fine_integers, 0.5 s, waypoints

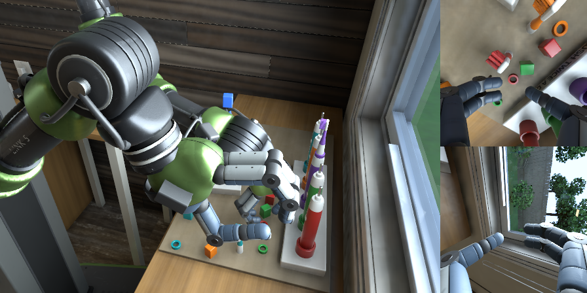R 502 -300 341, 89 -15 -43, 43 -3 90, 29, tips 0 -24 129, 12 23 131, -12 23 131. L 525 -22 43, 0 0 -100, 92 40 0, 34, tips 0 26 130, 12 -25 131, -12 -25 131. Base. Camera 446 -545 623, -4 80 -60, 100 5 1
50164,-29957,34098,15910,13995,8460,2944,0,-2366,12939,1152,2288,13081,-1152,2288,13081,52479,-2193,4333,-17193,-26244,38,3353,0,2599,12987,1151,-2470,13066,-1152,-2458,13064,0,0,0

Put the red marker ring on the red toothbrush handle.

50134,-29965,34103,15900,13995,8455,2965,0,-2363,12961,1151,2272,13108,-1152,2272,13108,52437,-2154,2388,-17229,-26310,-54,2662,0,2189,12987,1151,-2170,13066,-1152,-2158,13064,6,-2,-1
